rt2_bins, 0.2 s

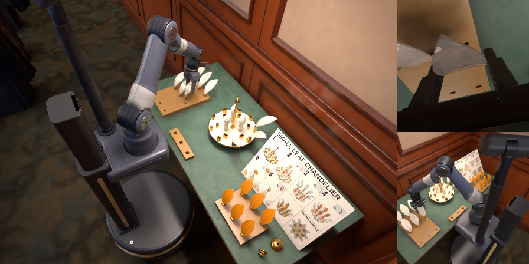R 452 255 118, -13 0 -99, -2 -100 0, 55. Base. Camera -55 -752 1096, 31 55 -78, 88 -48 1

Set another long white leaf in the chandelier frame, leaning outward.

0 144 108 145 128 128 128 185 128 128 128
